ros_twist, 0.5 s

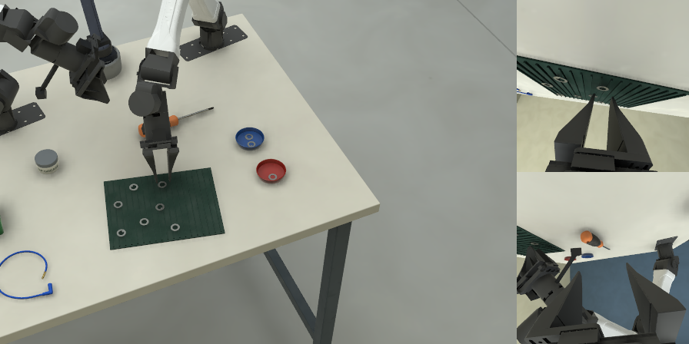R 207 -85 121, 33 72 -61, -93 35 -8, 75. L 449 -67 29, 64 -26 -72, 37 93 -1, 26. Camera 1582 -594 1398, -55 39 -74, 55 83 2

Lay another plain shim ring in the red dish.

right_twist: {linear: {x: 0.000, y: 0.000, z: 0.000}, angular: {x: 0.00, y: 0.00, z: 0.00}}
right_gripper: {position: 0.075}
left_twist: {linear: {x: -0.007, y: -0.004, z: -0.026}, angular: {x: 0.00, y: 0.00, z: -0.01}}
left_gripper: {position: 0.027}
